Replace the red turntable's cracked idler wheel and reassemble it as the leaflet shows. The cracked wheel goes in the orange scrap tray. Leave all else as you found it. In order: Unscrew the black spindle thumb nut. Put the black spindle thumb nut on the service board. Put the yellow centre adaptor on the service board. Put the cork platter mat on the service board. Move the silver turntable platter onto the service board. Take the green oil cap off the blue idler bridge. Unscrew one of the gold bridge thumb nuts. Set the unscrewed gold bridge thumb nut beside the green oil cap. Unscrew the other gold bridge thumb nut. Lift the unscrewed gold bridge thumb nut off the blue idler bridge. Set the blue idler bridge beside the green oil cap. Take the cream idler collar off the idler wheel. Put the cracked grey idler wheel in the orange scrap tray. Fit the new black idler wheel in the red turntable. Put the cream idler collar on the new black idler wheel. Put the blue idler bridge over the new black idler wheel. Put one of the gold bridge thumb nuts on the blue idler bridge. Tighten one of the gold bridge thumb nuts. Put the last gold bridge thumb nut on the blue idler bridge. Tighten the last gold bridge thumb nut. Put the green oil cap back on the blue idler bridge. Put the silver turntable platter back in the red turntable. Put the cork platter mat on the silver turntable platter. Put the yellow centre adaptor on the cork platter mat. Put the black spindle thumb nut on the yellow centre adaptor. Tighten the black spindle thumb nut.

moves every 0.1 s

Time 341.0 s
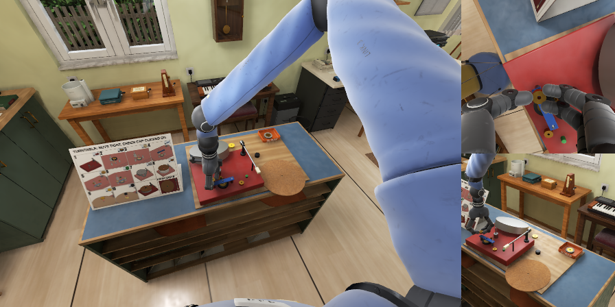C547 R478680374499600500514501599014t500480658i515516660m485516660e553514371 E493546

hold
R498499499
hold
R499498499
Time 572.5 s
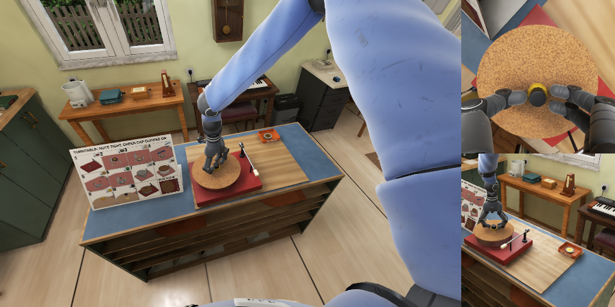C547 R480676393500600500542500591037t500470658i515529660m485530660e548505368 E493546

R500499499500465500500
R499498499500485500500
R500499499
hold
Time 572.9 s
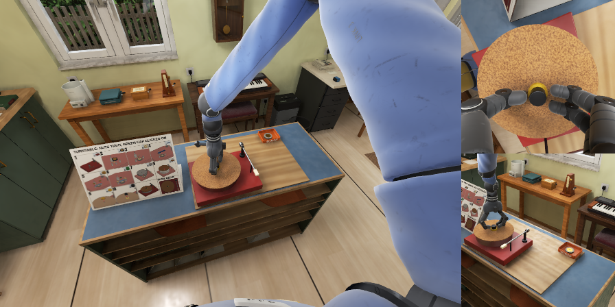C547 R481675393500600500511500599037t500470658i515529660m485530660e544501366 E493546

Rt500503500i500498500m500498500
Rt500505500i500495500m500495500
R498500498e505508504
Rt500503500i500495500m500495500e507510505
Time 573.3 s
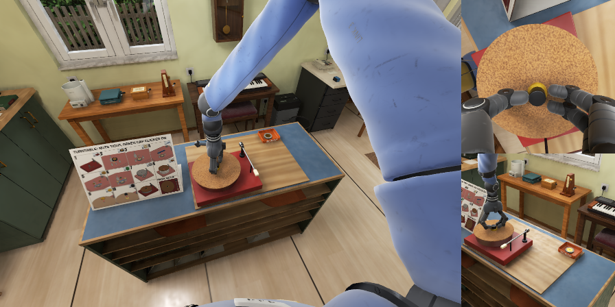C547 R480675393500600499512501599029t500474658i515525660m485526660e544502367 E493546

R500500499t500497500i500495500m500495500
R500499499501502500500i500495500m500495500
R499499499501505500500i500495500m500495500
R498498499500520500500i500495500m500495500
